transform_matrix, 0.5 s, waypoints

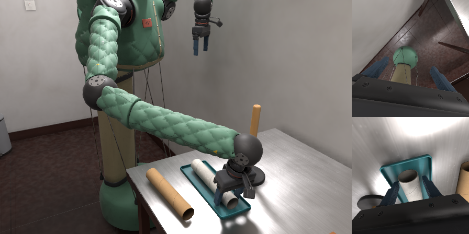R 818 -640 23, -21 15 -97, -61 -79 1, 62. L 444 -8 326, 0 0 -100, 0 -100 0, 110. Camera 999 -1334 616, -42 81 -42, 88 47 1
right matrix: 0.762 -0.613 -0.210 0.818 -0.595 -0.790 0.149 -0.640 -0.257 0.011 -0.966 0.023; gripper: 0.062
left matrix: 1.000 -0.001 -0.002 0.444 -0.001 -1.000 0.002 -0.008 -0.002 -0.002 -1.000 0.326; gripper: 0.110

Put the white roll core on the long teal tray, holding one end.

right matrix: 0.769 -0.607 -0.201 0.820 -0.588 -0.795 0.152 -0.641 -0.252 0.001 -0.968 0.073
left matrix: 1.000 0.000 -0.003 0.444 0.000 -1.000 0.001 -0.009 -0.003 -0.001 -1.000 0.326
